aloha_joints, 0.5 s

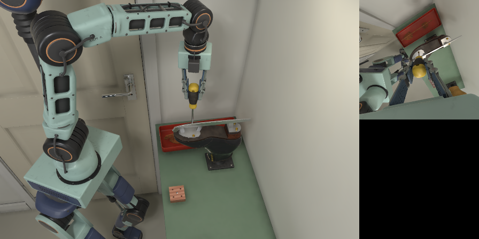R joints -13 8 35 96 -5 78 -55, 335 296 1196, 1 -1 -100, 97 25 1, 32. Torso joints 389. Base. Camera 539 -384 1891, -23 61 -76, 94 35 0
[-0.231, 0.135, 0.610, 1.673, -0.092, 1.356, -0.966, 0.23, 0.389, 0.000, 0.000, 0.000]

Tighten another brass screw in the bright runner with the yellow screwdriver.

[-0.161, 0.147, 0.693, 1.672, -0.107, 1.355, -1.943, 0.00, 0.389, 0.000, 0.000, 0.000]
